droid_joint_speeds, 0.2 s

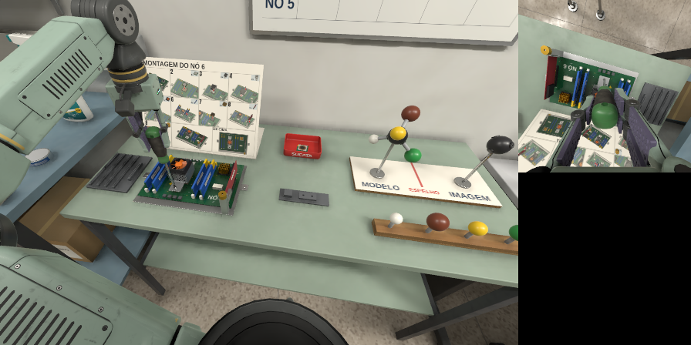R joints -86 106 72 90 73 107 157, 623 321 198, 0 1 -100, -25 97 1, 31. Torso joints 597. Base. Head 9 46. Camera 235 12 528, 69 11 -72, 15 -99 0

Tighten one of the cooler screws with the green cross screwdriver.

[-0.04, 0.15, 0.05, -0.06, -0.13, -0.05, -1.24, 0.82, 0.000, 0.000, 0.000, 0.00, 0.00, 0.00]
